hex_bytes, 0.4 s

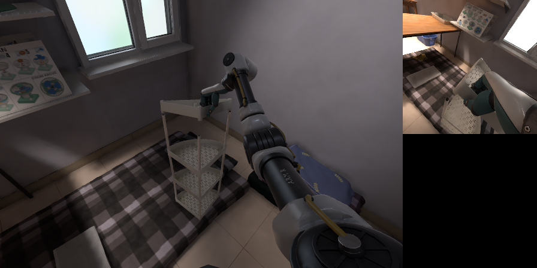R 26 447 629, -16 96 -24, -87 -3 49, 0, tips 16 38 123, 21 50 126, 3 48 124, -13 46 121, -27 47 109. Base. Head -33 41. Camera 1480, 1 67 74, 100 -1 0

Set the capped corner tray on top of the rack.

8207FC8317F080E83CFFF800800800800800800800800800800800800800800800800800800800800
